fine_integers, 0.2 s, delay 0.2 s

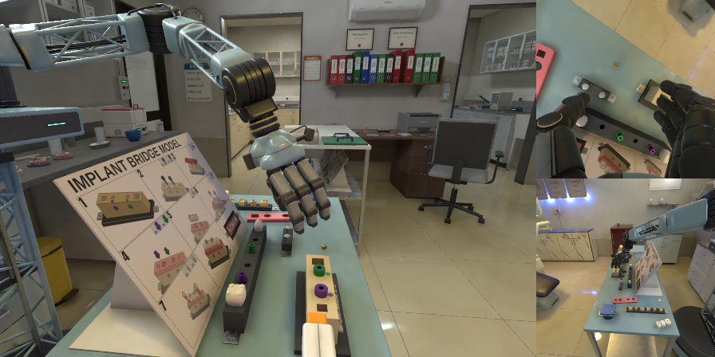R 837 90 979, 34 4 -94, 55 -82 17, 114, tips 0 -72 177, 30 65 178, 0 65 179, -30 65 178. Camera 917 -480 1224, -23 93 -29, 97 23 -1
83739,9037,97946,28817,9192,5277,11408,0,-7246,17663,3034,6490,17831,0,6492,17854,-3034,6474,17826

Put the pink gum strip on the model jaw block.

79219,18854,96550,30519,6268,4844,8481,0,-5944,17619,3034,4701,17827,0,4705,17850,-3034,4685,17822
